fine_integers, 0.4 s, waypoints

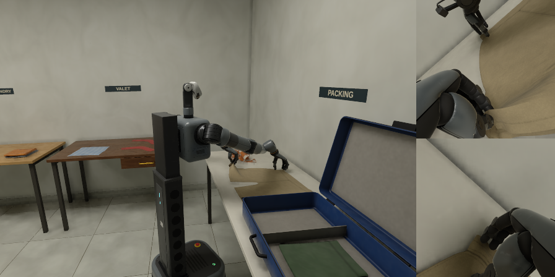R 773 -105 34, -2 0 -100, 94 -33 -2, 49, tips 17 14 123, 27 80 125, 6 80 125, -16 80 121. L 496 129 65, -1 0 -100, -91 41 1, 0, tips 17 -45 121, 25 -59 125, 6 -58 124, -13 -51 121. Base. Camera -606 -1299 723, 51 83 -25, 85 -53 -2
77319,-10502,3439,-25487,-18123,313,4939,1672,1384,12347,2652,7957,12475,560,7990,12492,-1556,8008,12089,49630,12886,6455,17038,-26344,-87,0,1721,-4452,12081,2458,-5906,12462,560,-5769,12435,-1296,-5148,12113,0,0,0

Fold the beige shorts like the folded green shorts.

77139,-10366,2590,-25484,-18125,308,5681,1678,1029,12346,2732,8348,12475,560,8374,12490,-1637,8398,12090,49777,12787,6522,17040,-26348,-79,0,2143,-7104,10653,2258,-3703,11459,560,-4698,11919,-1308,-5181,12114,0,0,0
